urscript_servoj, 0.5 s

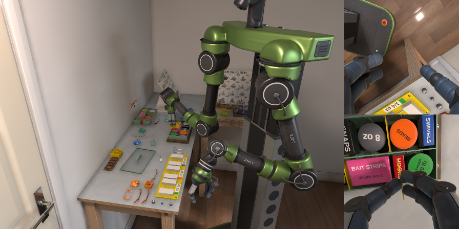R joints 66 -3 117 -32 -97 -136, 172 -565 90, -6 15 -99, 52 85 10, 0, tips 0 -8 144, 12 6 146, -12 7 146. L joints -33 -30 139 -29 -81 -135, 302 139 98, 0 0 -100, 97 25 0, 52, tips 0 35 145, 12 -34 147, -12 -34 147. Torso joints 697. Base. Camera 701 913 893, -30 -86 -42, -94 33 -1
servoj([1.1503, -0.0479, 2.0380, -0.5525, -1.6854, -2.3813]) # right
rq_move(255) # right
set_thumb([0.000, -0.008, 0.144]) # right
set_index([0.012, 0.006, 0.146]) # right
set_middle([-0.012, 0.007, 0.146]) # right
servoj([-0.5705, -0.5202, 2.4241, -0.4980, -1.4063, -2.3615]) # left
rq_move(149) # left
set_thumb([0.000, 0.035, 0.145]) # left
set_index([0.012, -0.034, 0.147]) # left
set_middle([-0.012, -0.034, 0.147]) # left
set_torso([0.697])
set_base([0.000, 0.000, 0.0000])

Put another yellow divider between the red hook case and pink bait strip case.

servoj([1.1885, -0.0520, 2.0182, -0.5477, -1.6455, -2.4034]) # right
set_thumb([0.000, 0.003, 0.139]) # right
set_index([0.012, -0.003, 0.142]) # right
set_middle([-0.012, -0.001, 0.142]) # right
servoj([-0.5712, -0.5202, 2.4241, -0.4988, -1.4066, -2.3610]) # left
set_thumb([0.000, 0.036, 0.145]) # left
set_base([0.000, 0.000, 0.0001])
